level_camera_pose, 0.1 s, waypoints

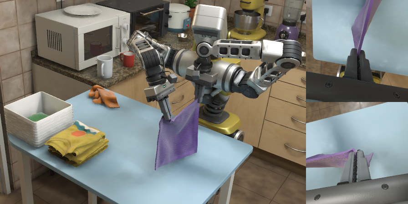R 93 666 1197, 36 90 -26, -58 0 -82, 4. L 215 666 1343, 0 100 0, -81 0 58, 3. Base. Camera 906, 3 46 89, 100 -6 0
R523666549536590474442500418004 L554667586500600500419500558003 B500500500

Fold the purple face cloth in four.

R521674552536590474442500419000 L551672588500600500419500559001
